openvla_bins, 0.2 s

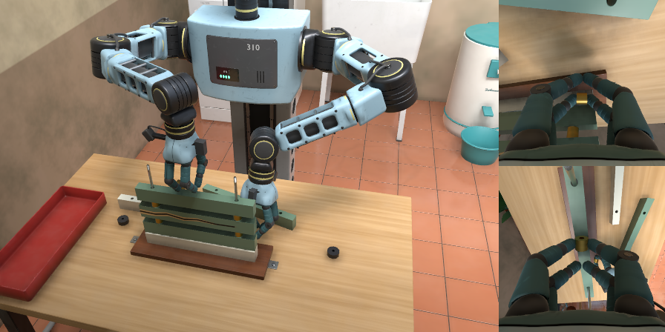R -134 39 993, 3 80 60, 37 -56 74, 13, tips 19 -15 131, 19 14 130, -19 9 128, -19 -9 128. L 16 152 1105, -8 91 41, 90 24 -37, 0, tips 19 9 129, 19 -6 129, -19 -13 131, -19 14 131. Base. Camera 839, -4 -80 -60

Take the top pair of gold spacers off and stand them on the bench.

127 118 131 128 129 127 0 128 128 128 128 128 128 128 128 128 128 128 128 149 129 128 135 128 123 0 128 128 128 128 128 128 128 128 128 128 128 128 128 128 128
